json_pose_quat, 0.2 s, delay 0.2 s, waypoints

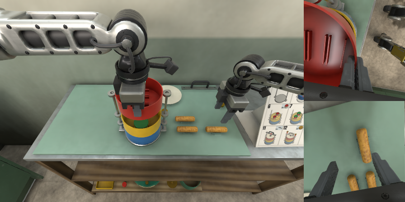R 453 -276 104, 0 0 -100, -100 1 0, 62. L 362 40 227, 1 0 -100, -100 0 -1, 3. Base. Head 0 46. Camera 121 0 519, 69 0 -72, 0 -100 0
{"right": {"position": [0.453, -0.276, 0.104], "rotation": [0.001, -0.704, 0.710, 0.001], "gripper": 0.062}, "left": {"position": [0.362, 0.040, 0.227], "rotation": [0.004, -0.705, 0.709, 0.000], "gripper": 0.003}, "base": [0.000, 0.000, 0.000], "head": [-0.001, 0.803]}

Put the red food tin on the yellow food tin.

{"right": {"position": [0.449, -0.276, 0.098]}, "left": {"position": [0.362, 0.040, 0.219], "rotation": [0.001, -0.707, 0.707, 0.000], "gripper": 0.000}, "head": [-0.002, 0.795]}
